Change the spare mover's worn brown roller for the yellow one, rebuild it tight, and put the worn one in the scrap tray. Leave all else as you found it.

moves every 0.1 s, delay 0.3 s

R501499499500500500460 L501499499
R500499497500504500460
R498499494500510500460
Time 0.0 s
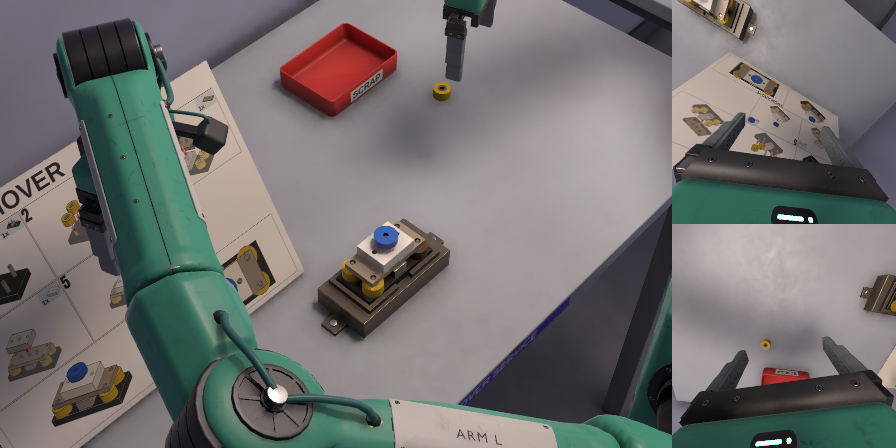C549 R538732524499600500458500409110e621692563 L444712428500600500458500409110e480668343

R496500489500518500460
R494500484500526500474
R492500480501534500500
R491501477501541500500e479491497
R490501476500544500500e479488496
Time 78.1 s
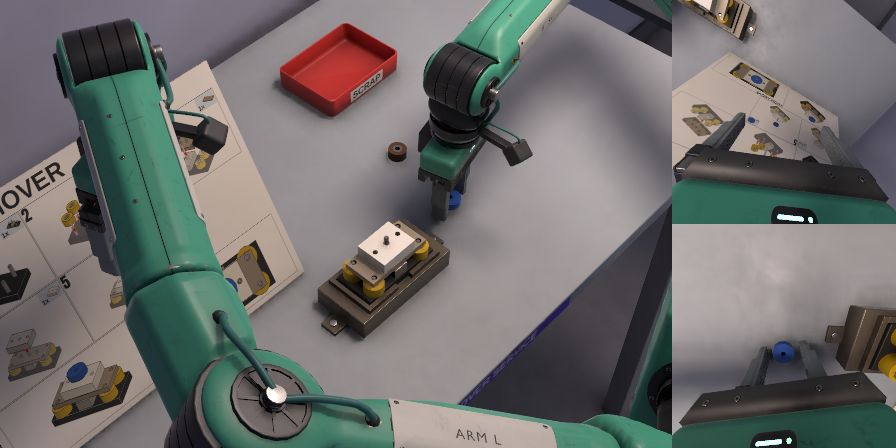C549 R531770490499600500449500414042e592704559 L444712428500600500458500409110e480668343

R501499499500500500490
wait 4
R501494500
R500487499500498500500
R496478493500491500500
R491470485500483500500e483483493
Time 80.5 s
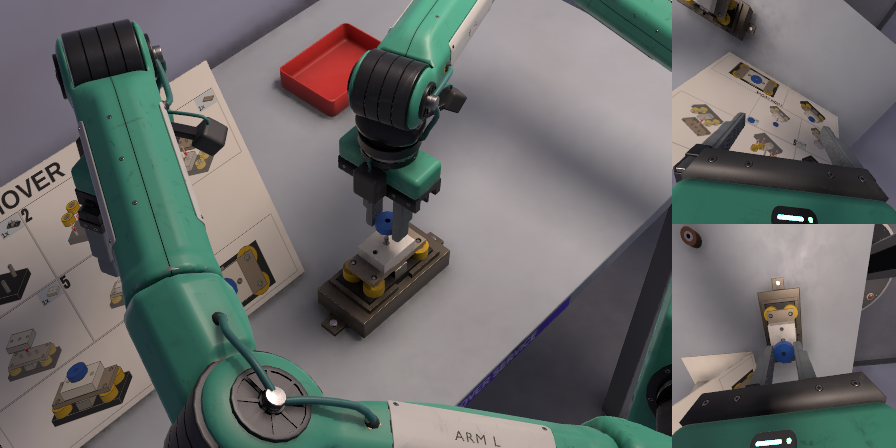C549 R508743456500600500576501435028e555692535 L444712428500600500458500409110e480668343

hold
hold
hold
hold
R501499501
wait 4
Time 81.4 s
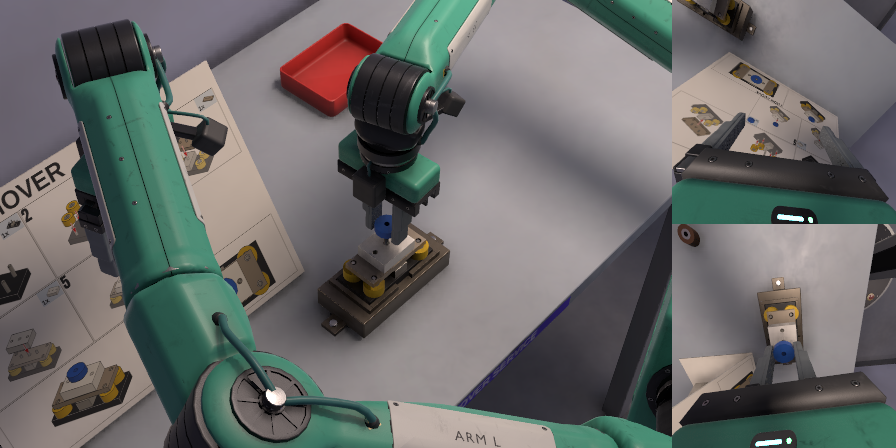C549 R508744456499600500576501435028e555693536 L444712428500600500458500409110e480668343

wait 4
R502502500e501499501
R502505500499500501500
R501506500
R501506500
R501505500
R502505500
hold
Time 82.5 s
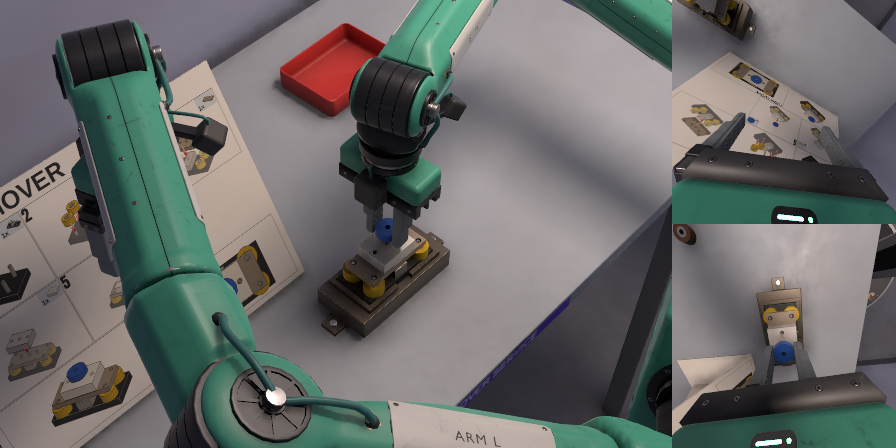C549 R508746457499600500576501435028e556693536 L444712428500600500458500409110e480668343

hold
R502500500
hold
hold
hold
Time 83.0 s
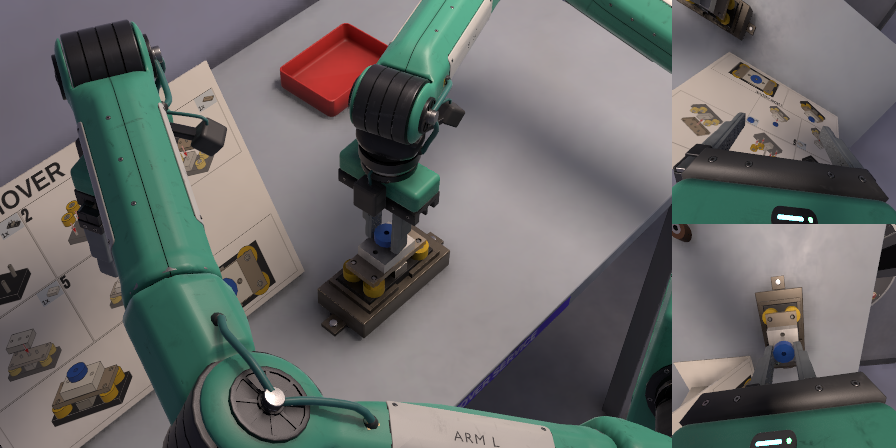C549 R508748457499600500576501435028e556695536 L444712428500600500458500409110e480668343

R502500500500521500500
R502500500500543500500
R502500500500551499500e501493500
R502500500500551499500
R502500500500551499500
R502500500499551499500
R502499500499552499500e501493499
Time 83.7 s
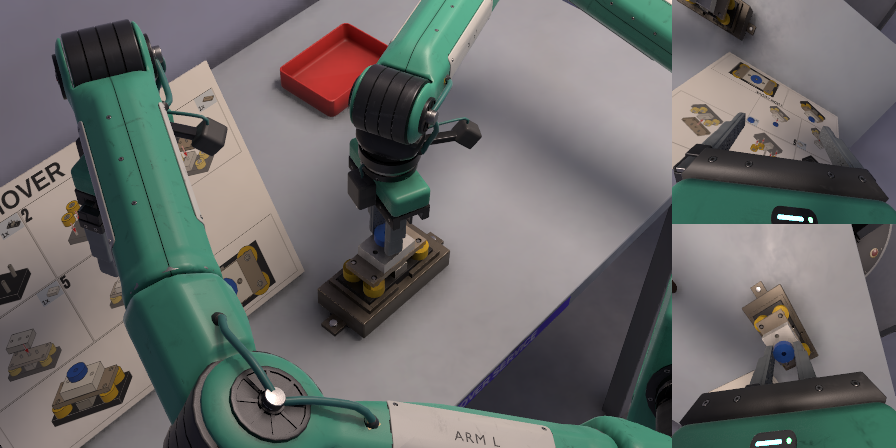C549 R508748457499600500534500406028e556693536 L444712428500600500458500409110e480668343

R502499500499551499500
R502499500499551500500
R502499500499551500500
R502499500499551500500e501492498
R502499500499551500500
